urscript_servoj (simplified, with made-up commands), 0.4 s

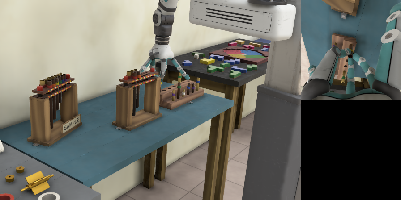R joints 9 67 89 0 24 19, 596 -85 735, 0 0 -100, 88 -47 0, 9, tips 0 -13 146, 112 -37 130, 7 10 147, -7 11 146, -110 -36 132. Torso joints 770. Base. Camera -609 1001 1223, 71 -61 -34, -64 -77 5
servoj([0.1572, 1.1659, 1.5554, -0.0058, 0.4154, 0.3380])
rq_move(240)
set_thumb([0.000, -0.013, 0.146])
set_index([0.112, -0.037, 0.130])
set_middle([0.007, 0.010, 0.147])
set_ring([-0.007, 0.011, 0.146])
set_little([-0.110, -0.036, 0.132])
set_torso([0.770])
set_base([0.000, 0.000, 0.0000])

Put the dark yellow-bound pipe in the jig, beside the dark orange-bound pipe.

servoj([0.1580, 1.1414, 1.5716, -0.0057, 0.4235, 0.3370])
rq_move(255)
set_thumb([0.000, 0.000, 0.138])
set_index([0.101, -0.033, 0.139])
set_middle([0.000, 0.000, 0.139])
set_ring([-0.001, 0.001, 0.139])
set_little([-0.100, -0.032, 0.140])
